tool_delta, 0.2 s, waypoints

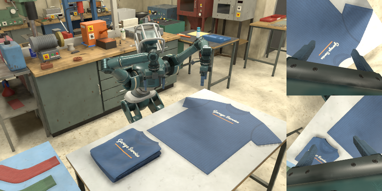R 44 633 1266, 1 100 0, 99 0 14, 101. L 388 668 1411, 1 100 0, 39 0 92, 101. Base. Camera 1724, -2 48 88, 100 4 0

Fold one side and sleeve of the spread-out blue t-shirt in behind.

R486500504500500518498 L491513504500500481498 B499500500
